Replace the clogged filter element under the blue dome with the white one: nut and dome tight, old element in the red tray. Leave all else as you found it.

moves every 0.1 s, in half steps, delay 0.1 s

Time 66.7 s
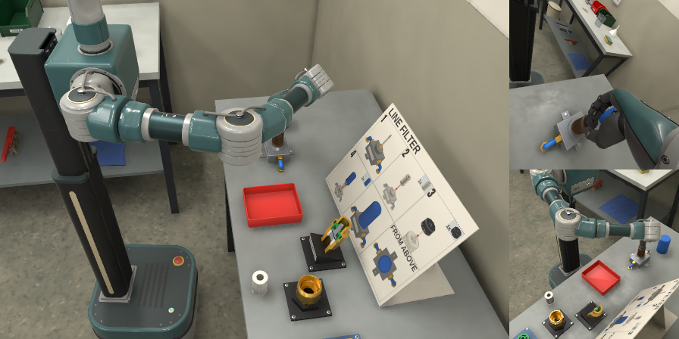C545 R516715512500600501421500561021t515529624i523565625m506564624r491540562l479540556e488658434

R496498504500390500500r500500497l500500498
R496498504500382498500m500488495l500500498
R496498504498382498500r499500497l500501498
R496498504498382500500
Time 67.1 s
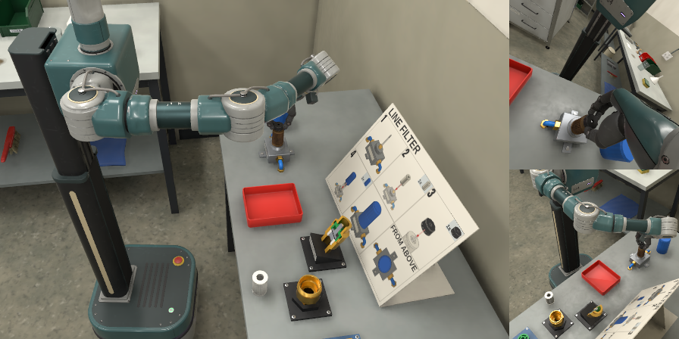C545 R516715512500600501400500494021t516529624i523565625m505563624r490540559l479540553e490658456

R496498504498382500500e488476581
R496498502498382500500m500489496r500501499l500501498
R496498502498382498500
R496498502498380500500
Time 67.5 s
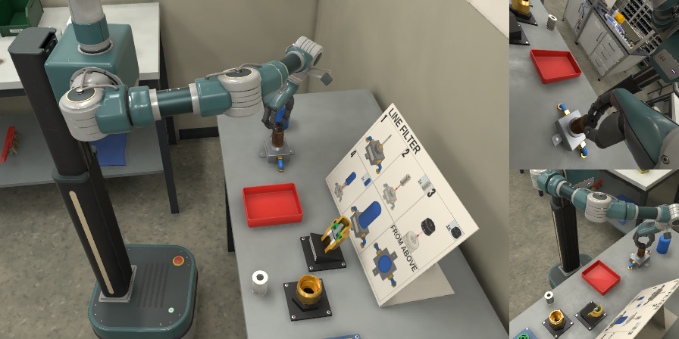C545 R516715513500600500437500422021t517529624i524565625m505563625r490541557l478541551e488653467

R496500500500380500500t499525491r500501499l500501500e503488486
R498498502500382500500e506502462
R498500502500382500500e509510453
R498498502500382498500t499525491r500502499
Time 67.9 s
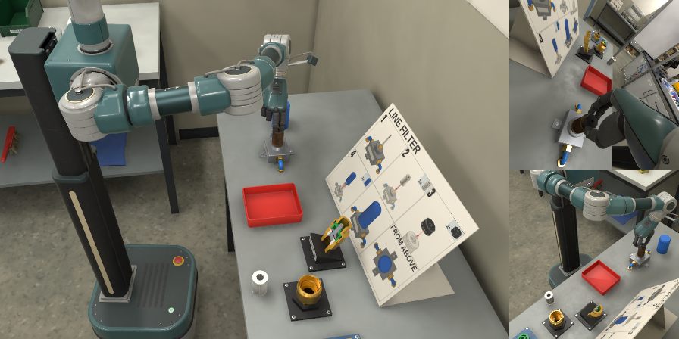C545 R516715513499600500527500404021t516529624i524565625m505564625r490542557l478542551e489651461

R498498502500382498500e504478434
R498500502500382500500
R500500502500382500500
R500498502502382500500
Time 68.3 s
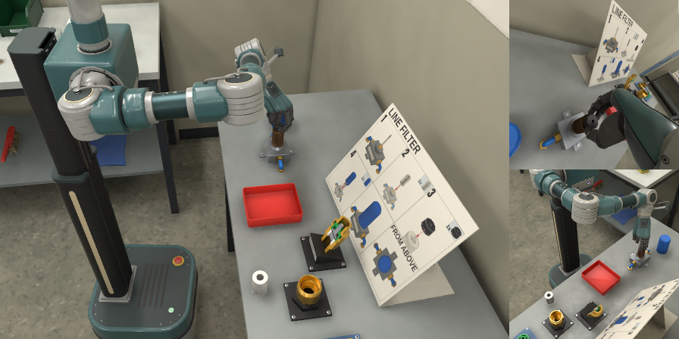C545 R516715513500600499585500447021t514529624i523565625m505564625r490543556l478542551e489645446

R500498502502384500500
R498500500500384500500
R498500500500386500500
R498500502500388500500
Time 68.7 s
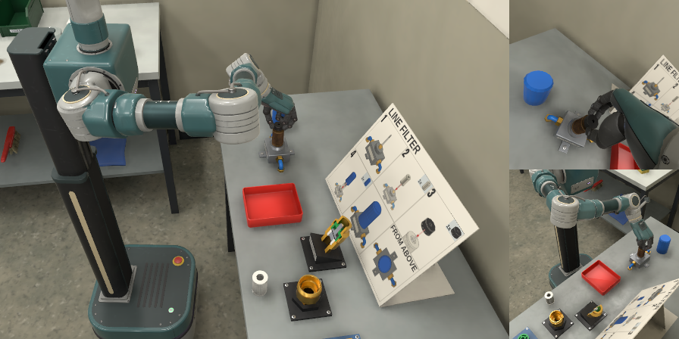C545 R516715513500600499596501528021t513529624i524565625m505564625r490543556l478542551e485643426

R500500502502400500500
R500500500502414500500
R500500502502424502500e488492477
R500496502502444500500e493486491
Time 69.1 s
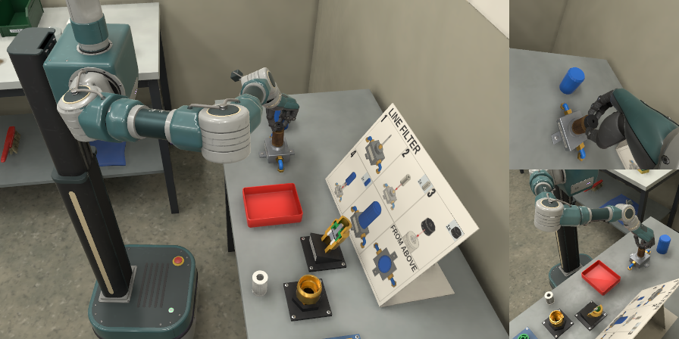C545 R516715512500600499554501584021t513529624i524565625m505564625r490543556l478542551e482642417

R502490502502472500500
R500488502
hold
hold
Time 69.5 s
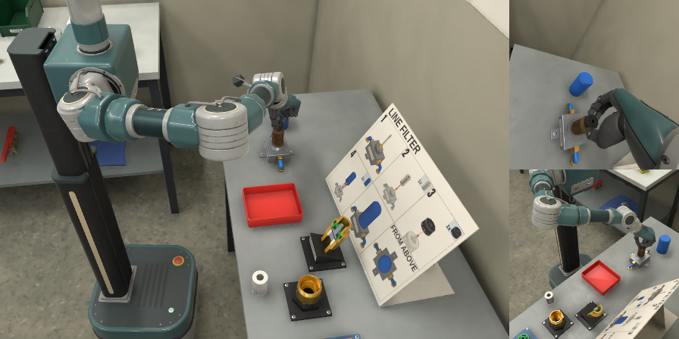C545 R516714512500600500548500588021t513529624i524565625m505564625r490543556l478542551e481640416

hold
R500490502
R495480506500504500500t504524491m500487494
R482472518498524500500e501490508
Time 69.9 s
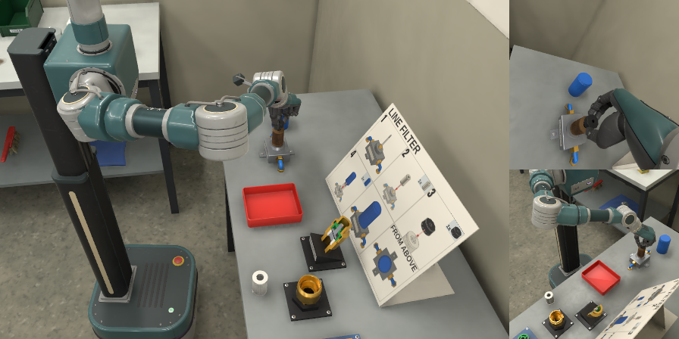C545 R515711513500600500551500586021t514529624i524565625m505564625r490543556l478542551e481639416

R467472531498546500500e508500519
R451480547498560500500e520516540
R433500568500568500500e535540578
R424526577500572498500e540544608
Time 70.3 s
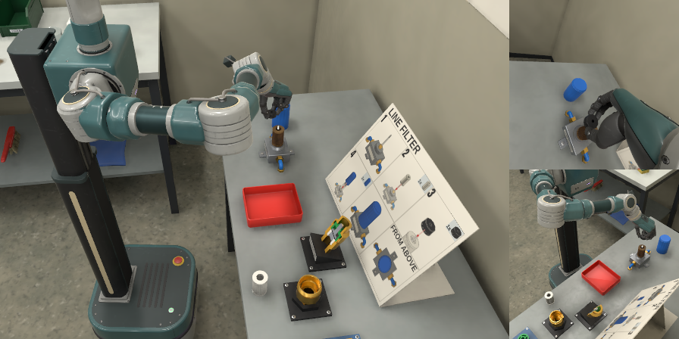C545 R505709523500600500583500556021t515529624i524565625m505564625r490543556l478542551e485642425

R431554572500564498500e532544624
R446578555500548500500e522552607
R467596529498526500500
R485602509498510500500
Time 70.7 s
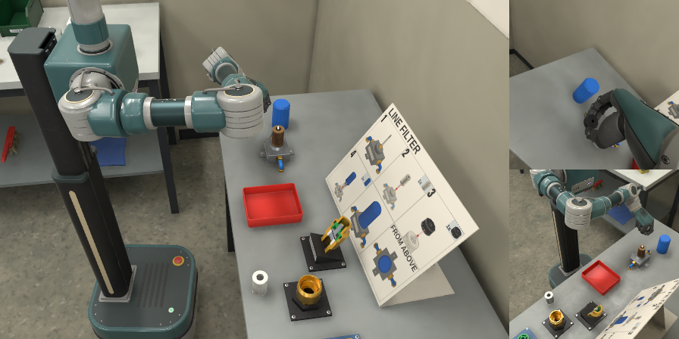C545 R496723533500600500595500531021t515529624i524565625m505564625r490543556l478542551e490653446

R496600502
R498584500
R498556500
R496530502
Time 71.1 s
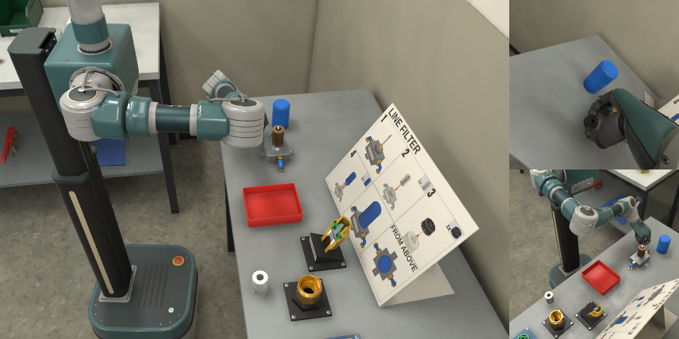C545 R496740533500600500595500530021t515529624i524565625m505564625r490543556l478542551e490663449

R498514502
R498510500
R498506500
R498506500500500500500
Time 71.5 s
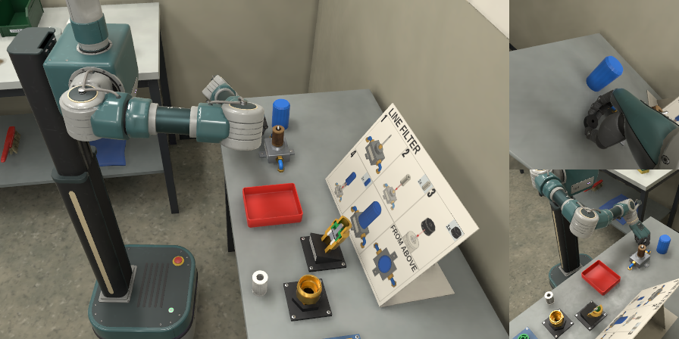C545 R495741533500600500595500530021t515529624i524565625m505564625r490543556l478542551e490664449

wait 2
Rt501515496i499492498m500493498
R498504500t500503500i500499500m500499500
Rt500499500i500501500m500501500
Rt500499500i500502500m500501500
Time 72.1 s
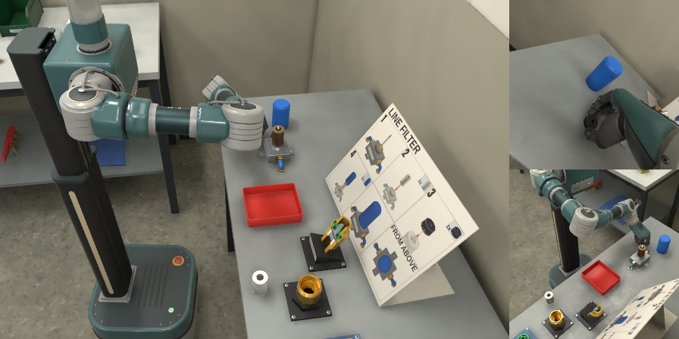C545 R496741533500600500595500530023t515527624i524566625m505565625r490543556l478542551e490664449

Rt500498500i500502500m500502500
R496502500t500497500i500502500m500502500
R496492500t500491500i500508500m500508500r500498502l500499502
R498478500t500484500i499516500m501515500r500499504
R500452500502504500500m501513500r500497504l501498505
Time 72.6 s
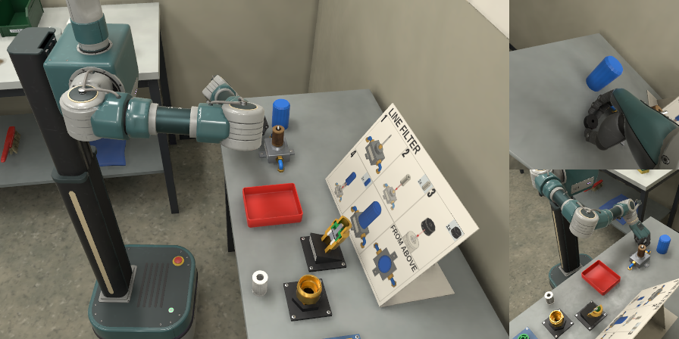C545 R495740533500600500595500530036t515521624i524572625m505571625r490542557l478541552e490663448

R500432496508512501500t500493500i500506500m501507500r500499506l500499504
R503412488520532504500t500499500r500500504l500500503
R510402477532550505500r500500504l500500502
R515404467538562502500
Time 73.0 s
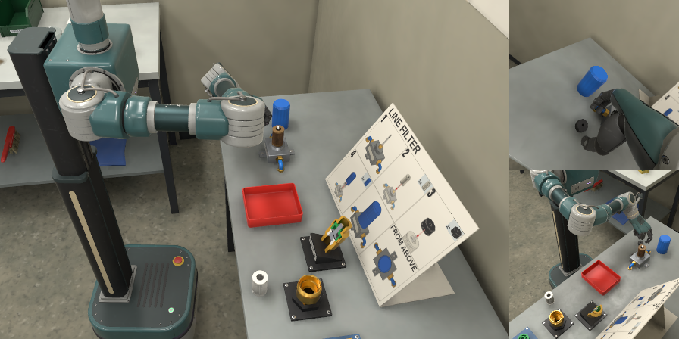C545 R496725531499599510599500515055t515512624i524582625m506581625r490541563l478540557e490657442

R522416458540566498500r500500502l501500501
R532444445537566494500r500500501l501500501
R541472432533566491500
R548496424527564489500l500499501
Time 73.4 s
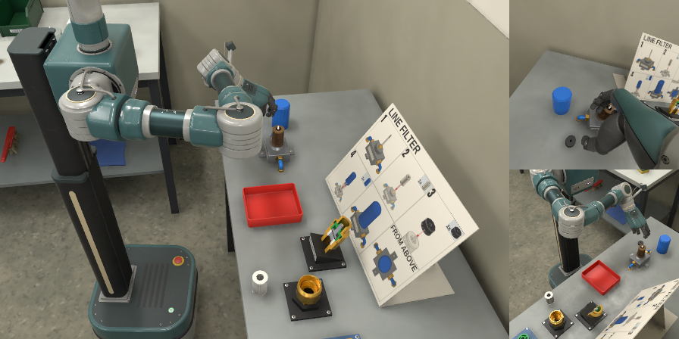C545 R504710520515592537593500463054t515512624i524582625m506581625r490540566l479540558e488658431

R547510430521558488500
R536528457513540489500
R525542486507522493500e500520502
R516548506e503508514
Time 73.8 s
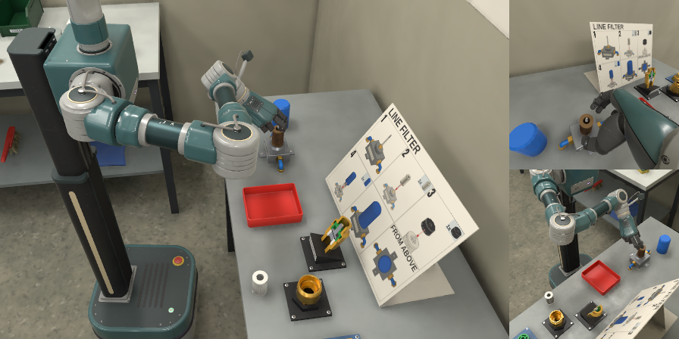C545 R513714510533586540577500436054t515512624i524582625m506581625r490540566l478539559e486664427

R511544513e504504519
R505534511
R503522506
R500508504
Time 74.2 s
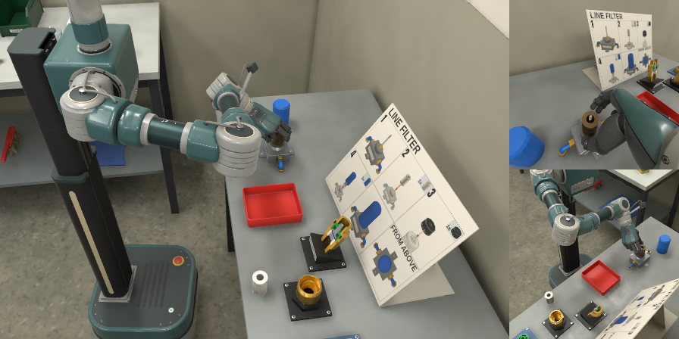C545 R515721512533585540577500436054t515512624i524582625m506581625r490540566l478539559e487665429

hold
R498500504500502500500
hold
R498498502500500500500
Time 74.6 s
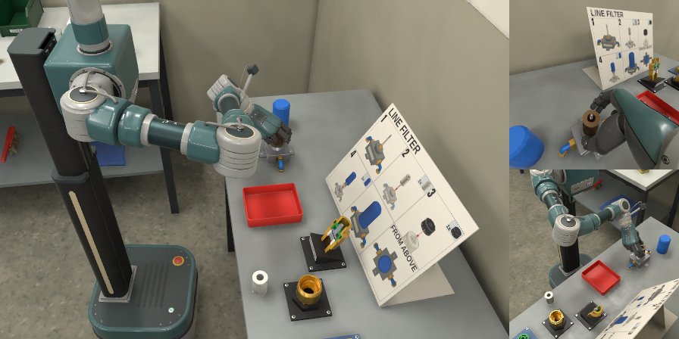C545 R515722512534585540576500435054t515512624i524582625m506581625r490540566l478539559e487666430

R498498502t500503500i500497500m500497500
Rt500509500i500492500m500492500
R500498502t500512500i500488500m500488500
Rt500511500i500488500m500488500
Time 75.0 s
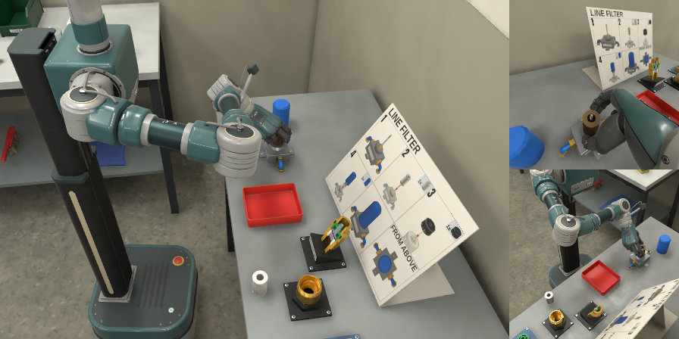C545 R515722512534585540576500436043t515518624i524576625m506576625r490540566l478539559e487665430

Rt500509500i500490500
Rt500498500i500499500m500499500
Rt501506499i499498499m500497499r500500499
Rt502515496i499494498m500493497r500500497l501500498
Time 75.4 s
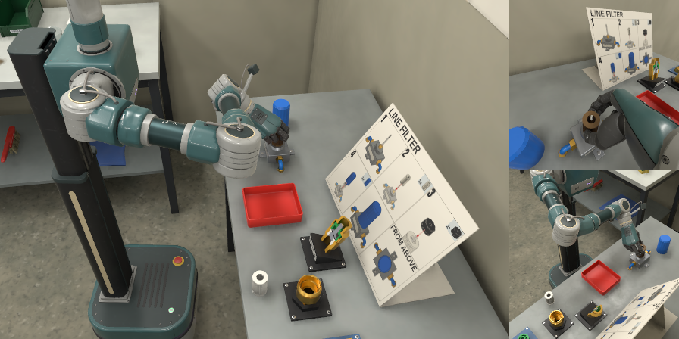C545 R515722512534585540576500435032t515522624i524569626m506569626r490540566l478539559e487665430

R498498504t502521494i499491497m500491496
R498492504r500500497l501501497
R498478502t502520494i499489497m499489496r500500497
R498452502t502520495l500500498
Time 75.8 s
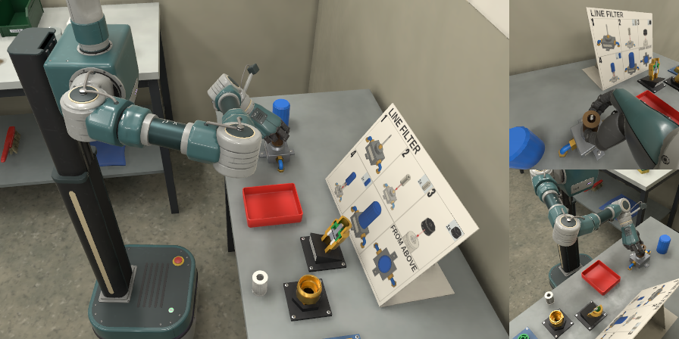C545 R515721512533585540576500436029t515524624i524568625m507568625r490540562l479540556e487664430

R498426502r500500497l500500498
R496408500
R495404491500504500500t501517496i498491498m500492498r500501497l500501498
R492432455500518500500t501514497i499493499m500493499l500501498e491450473
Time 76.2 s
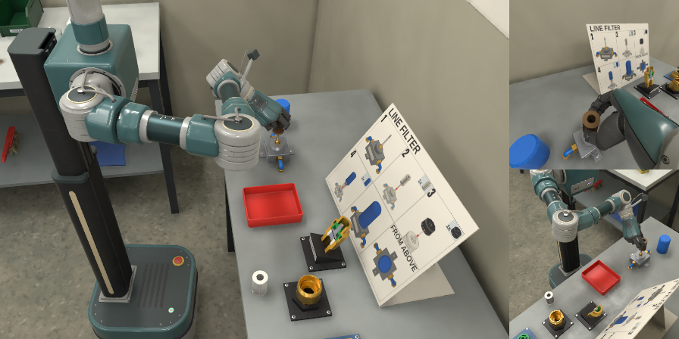C545 R515705511534585540576500435029t515524624i524568625m506567625r491540559l479540554e487655428

R488468414500532500500m500493498r499501498l500501498e480434454
R485498386500540500500t501517496i499491498m500492497e471422445
R482512378500542500500t501519495m500491497r499501499l500501499e467430447
R482520378498542500500t501522494i498490497m500490496e467456443
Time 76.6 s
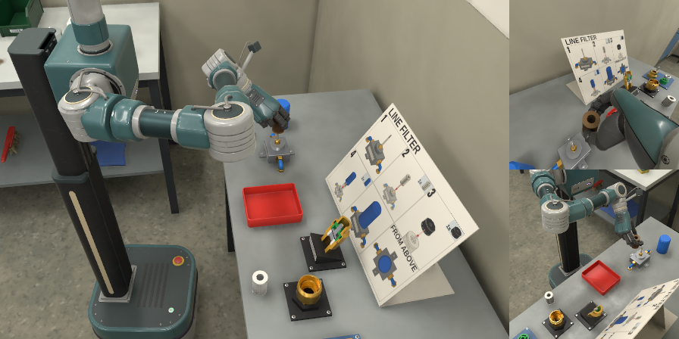C545 R513700489543585530557500418029t515523624i524567625m506567625r490541557l478541552e482641418

R484528382498540502500r500502499e467476445
R486542394498532502500e469488445
R489552408500522500500e471508445
R490562423498512500500t501518495i499492498m500492497
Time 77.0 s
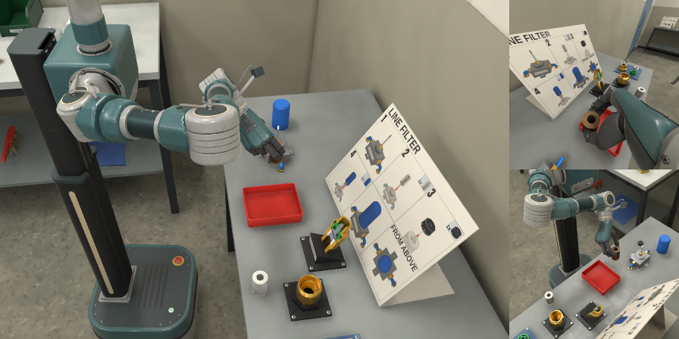C545 R511707469548585520538500408029t515524624i523567625m506567625r490543556l478542551e475638406

R490566437t501516496i499493498m500493497
R492554455t501515497m499494498
R495534471e483532468
R495516487t501516496m500493498
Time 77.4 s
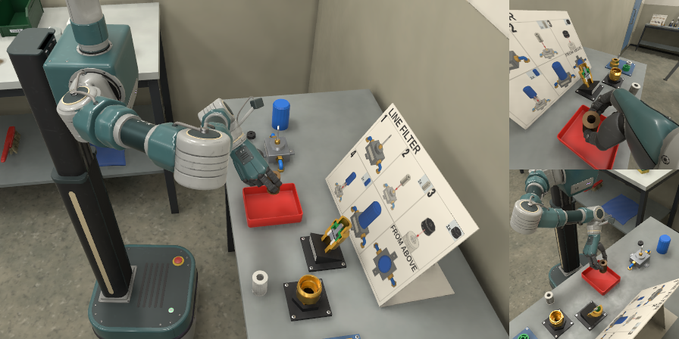C545 R509718456549585518535500406029t515523624i523568625m506567625r490543556l478542551e471645398

Rt501515497
hold
hold
R498510502
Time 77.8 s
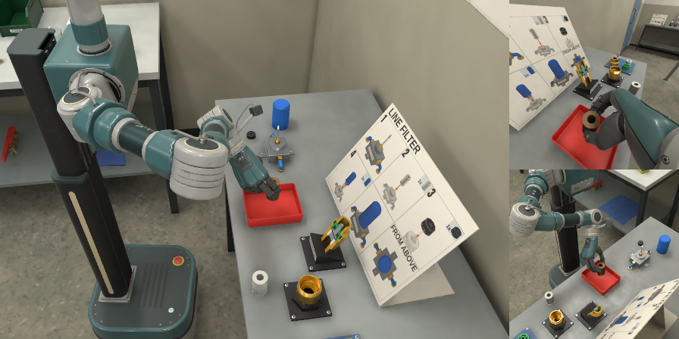C545 R509720455549585518535500406029t515523624i523568625m507568625r490543556l478542551e471646398

R498526502
R496544502
R494552501
R494544503
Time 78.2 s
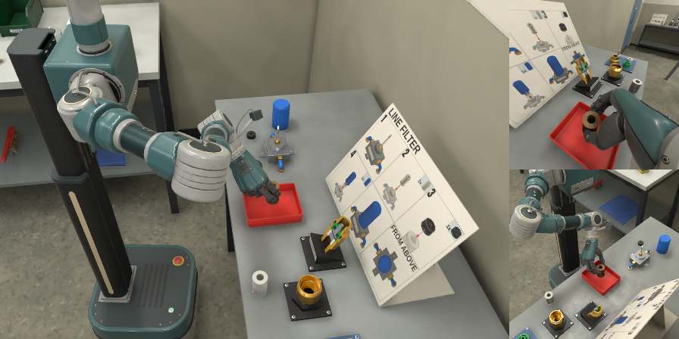C545 R509726455549586518535500406029t515523624i523568625m507568625r490543556l478542551e473651399

R496530502
R498518502
R498510502
hold
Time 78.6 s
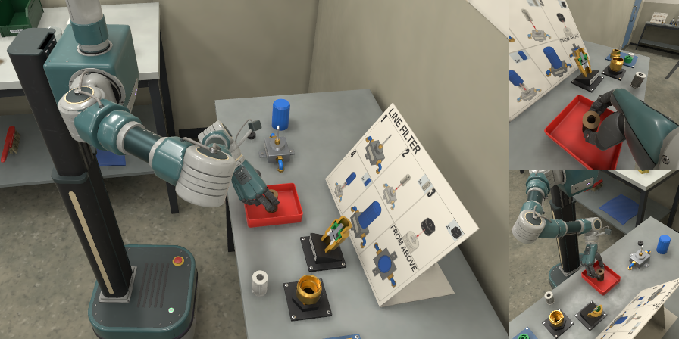C545 R509733455549585518535500406029t515523624i523568625m507567625r490543556l478542551e473655400

Rt500516496
R498502502t500518495i499491498m499492497
Rt500521494i499490498m499491497
Rt500516496i499492499m500493498
R498500502t500505499i500497499m500497499
Rt500499500i500500499m501500500
Rt500499500i500501500m500501500
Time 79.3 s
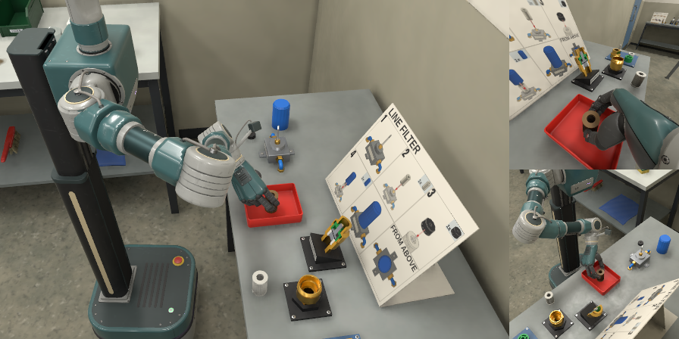C545 R509733455549585518535500406030t515523624i524568625m506568625r490543556l478542551e473655400

Rt500498500i499502500m500502500
Rt500498500i499503500m500503500
R498496502t500495500i500506500m500507500r500499501l500499501
R496486502t500490500i500511500m500512500r500500503l500500503
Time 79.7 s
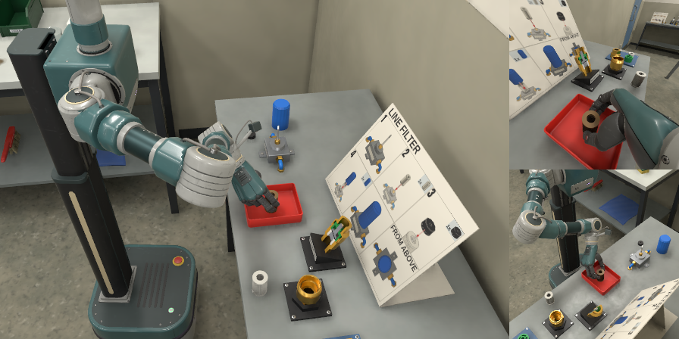C545 R509733455549586518535500406038t515519624i523573625m507572625r490543556l478542551e473655400

R492474501t500490500i500512500m500512500r500499504l500499504
R490456499i500508500r500497505
R488440497r500497504l501497504
R487428491500502500500r500498504l501498503
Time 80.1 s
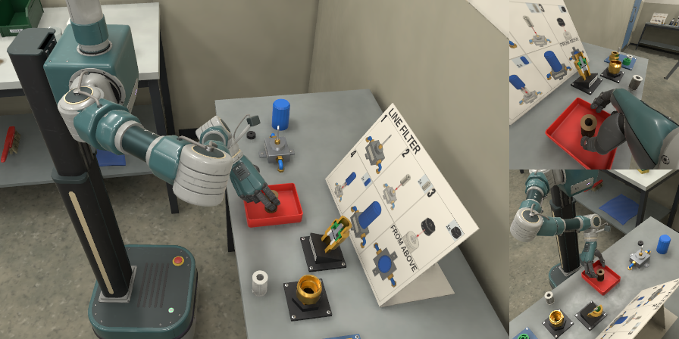C545 R507724454549585518535500406059t515510624i523584625m507584625r490540562l478540556e471650397

R486424479500506500500r500500502l501499503e465452466
R489420447500516498500r500500502
R490422419500524498500
R484446394500532498500r500501502l500500501
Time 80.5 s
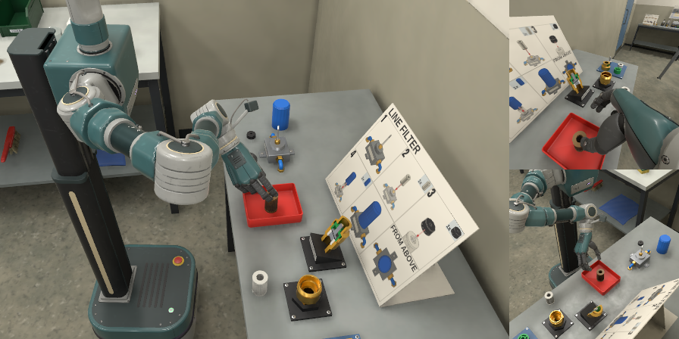C545 R505707441551585512523500403060t515509624i523584625m507584625r490539565l479539559e460641387

R478474379500536498500
R474498375500536498500e398524430
R472512375498536498500e399530440
R471526383498536498500e406540451
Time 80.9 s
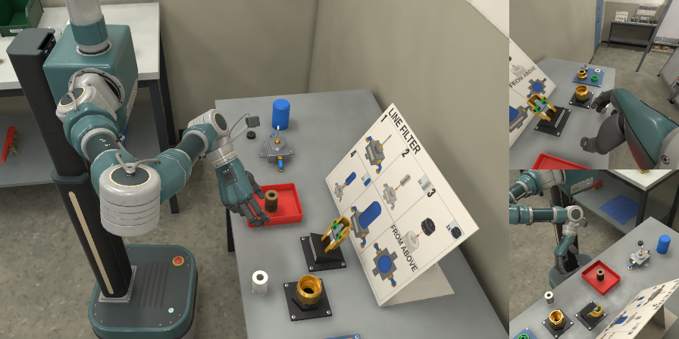C545 R500707414554584499497500400060t515509624i523584625m507584625r490540566l478539560e440645373

R473536391498532498500e415542463
R479552411498526498500e436540474
R483562432498520498500e457536484
R488554457498514498500
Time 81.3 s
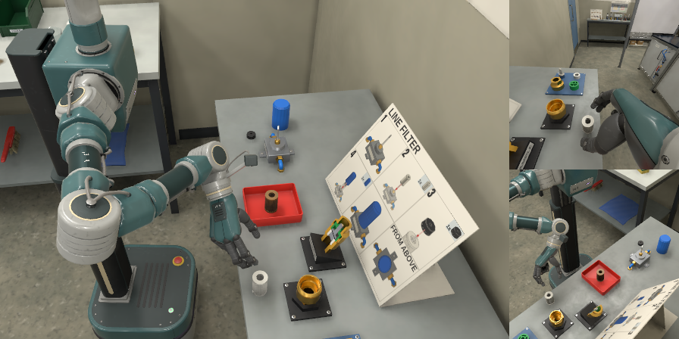C545 R496717397554584490481500402060t515509624i523584625m507584625r490540566l478539560e426653368

R492536475498508498500
R495516491500504500500
R496504498500502500500
hold
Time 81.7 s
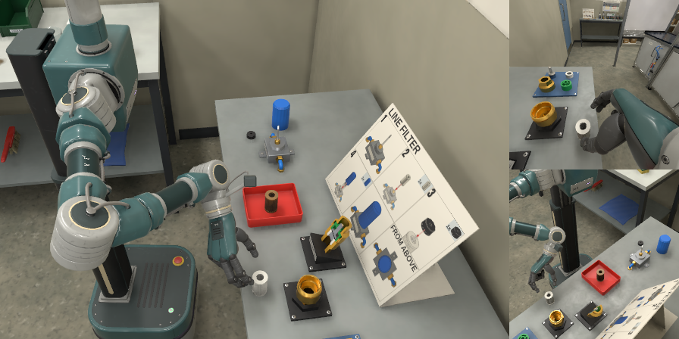C545 R495721393554583487477500403060t515509624i523584625m507584625r490540566l478539560e425655367

R498500502
Rt500503500i500497500m500497500
R502506502t500505500i500495500m500495500
R504514502t500505500i500495500m500495500
R508526501t500504500i500499500m500498500r500500499e512514501
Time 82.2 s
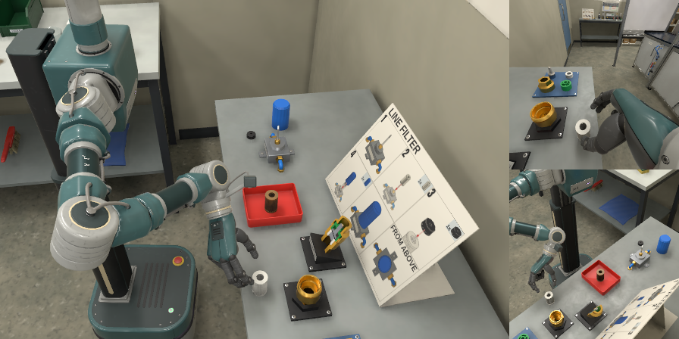C545 R496722393554583487477500403053t515513624i523580625m507580625r490540566l478539560e426655368

R512534501t500511499i500495500m500495499r500500498l500501498
R514540499t500501500i500499500m500498500r500499500l501500500
R514538501m499500500r500500501
R508528501m500502500l500500501
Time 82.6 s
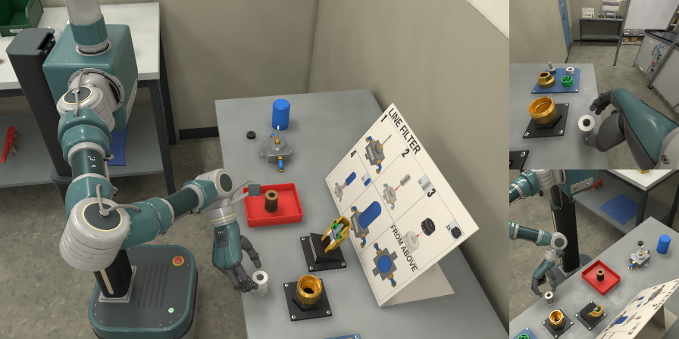C545 R499730393554583487477500403044t515519624i523577625m507577625r490540566l479539559e431658369

R504518500
R500508502
hold
hold
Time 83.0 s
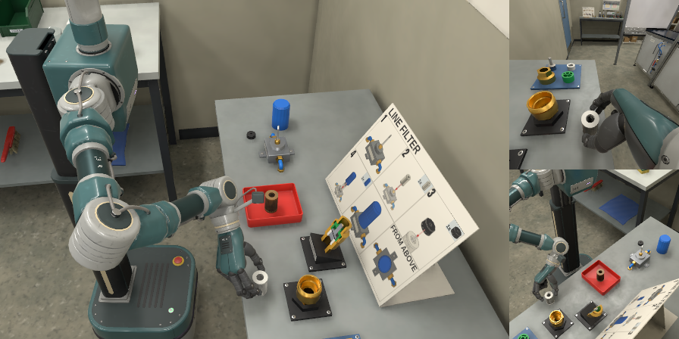C545 R500734393554583487477500403048t515516624i523578625m507578625r490540566l478539560e433658370

hold
Rt500506500i500494500m500495500
Rt500512500i500489500m500489500
Rt500512500i500488500m500488500
Rt500501500i500498500m500498500
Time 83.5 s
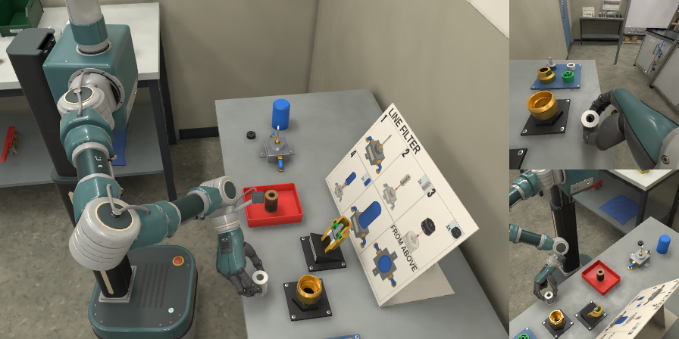C545 R500734393554583487477500403031t515523625i524570626m507569625r490540566l478539560e433658370

Rt501507498i499497499m500500499r500500498l501500499
Rt502516496i499493498m499497498r500500497l501500497
Rt502520494i499490497m499492497r500500497
Rr500500497l501500497
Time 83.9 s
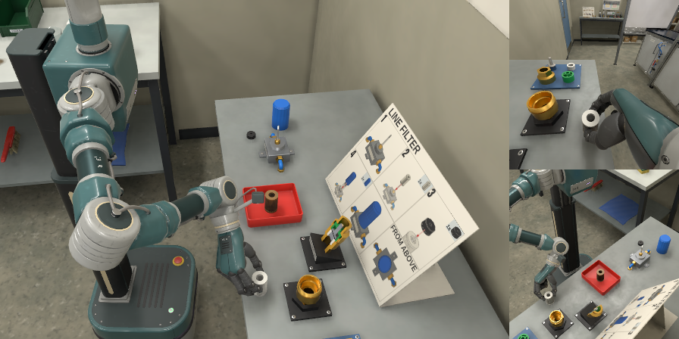C545 R500734393554583487477500403029t515526624i524571626m506569624r490540564l479539557e433658370

R500488502t502519495i499487497m500490498r500500497
R500472502m500491497r500500497l500500498
R498444504m500491497r500500497l500500498
R497416506l500500498
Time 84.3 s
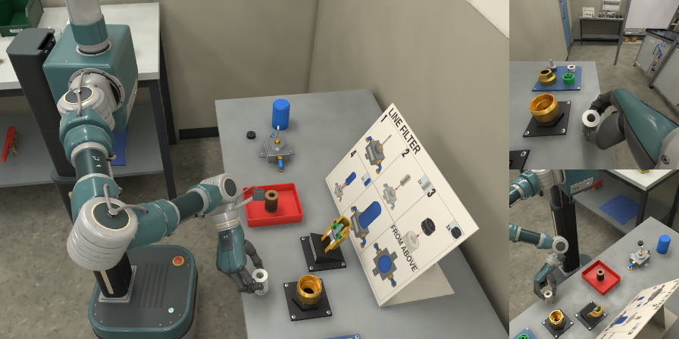C545 R500728393554583487477500403028t515525624i524569625m506568624r490540560l479539554e430657369

R500408522500496500500t502520494i498488497r500501497l500501498
R505418553500488500500
R512442586500480500500e541476514
R515464608500476500500r499501499l500501499e570472527
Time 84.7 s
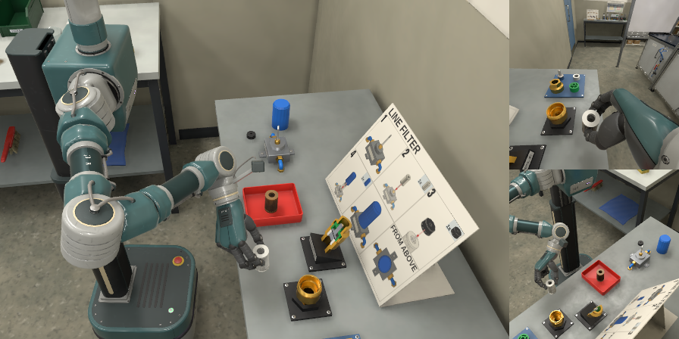C545 R501712402555583492485500401028t515525624i524569625m506568624r490541557l479540552e432653369

R514480618500472500500e581476536
R512484620500472500500e584480542
R512484620500472500500r500501499l500501499e585482551
R512484620500472500500e585482559
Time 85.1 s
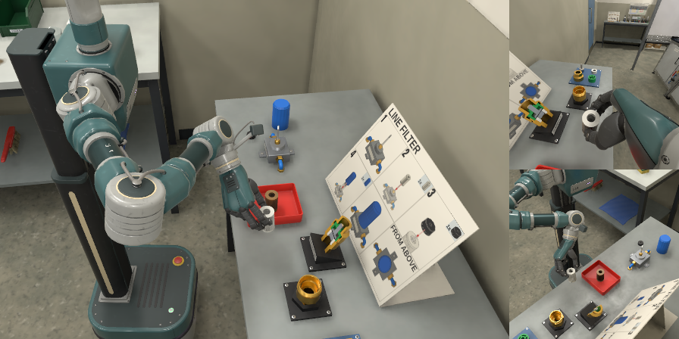C545 R505708430555583504507500400028t515526624i524569625m506568624r490542556l478542551e451648379

R514484620500472500500e580484562
R514484620500472500500e577472574
R514484620500472500500e571460579
R512482618500472498500e562464583
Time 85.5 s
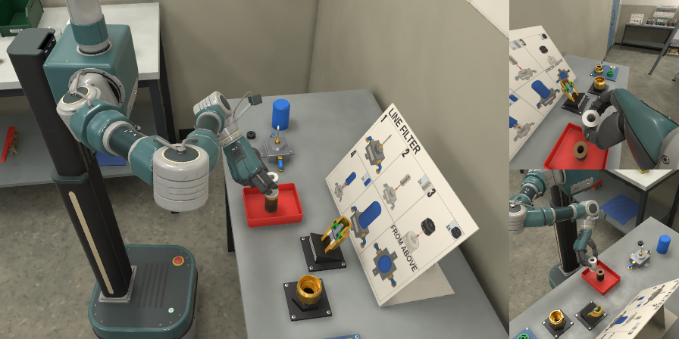C545 R508705452554583513524500403028t515526624i524569625m506568624r490542556l478542551e468642395

R512484618502472500500e552460586
R512484620502472500500e545458589
R514484618500472500500e538466584
R514484618500472500500
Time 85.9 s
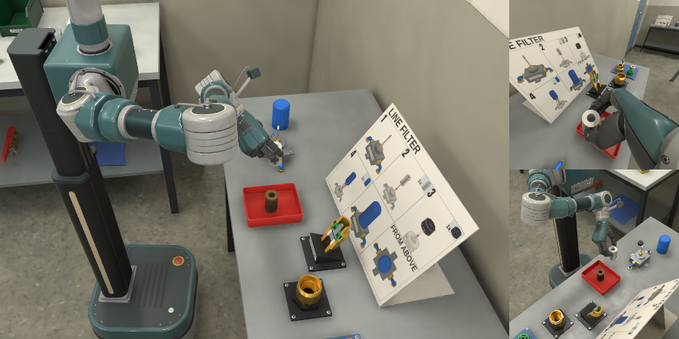C545 R511702477550583524543500410028t515526624i524569625m506568624r490542556l478542551e478635414

R513486616500470500500
R511490610502466500500
R512498600502464500500
R511504590500462498500
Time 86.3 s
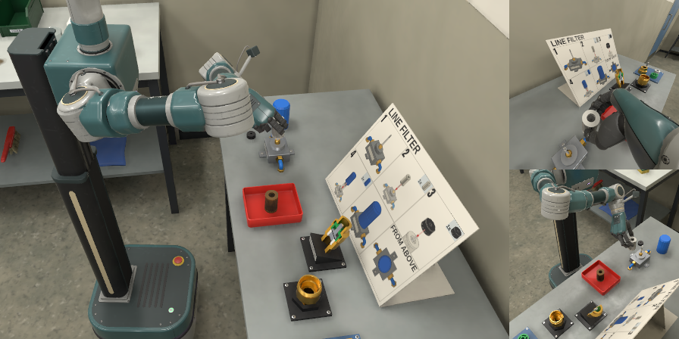C545 R514700502542584536565500424028t515526624i524569625m506568624r490542556l478542551e483634427

R509506573500466498500
R507504551500474500500
R503502530502486500500
hold
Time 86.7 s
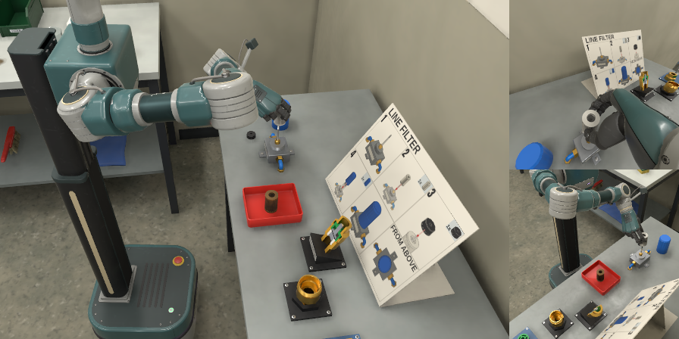C545 R515701512536584542576500435028t515526624i524569625m506568624r490542556l478542551e485635432

R498498504500498498500
hold
R498500502500500500500
R498504502
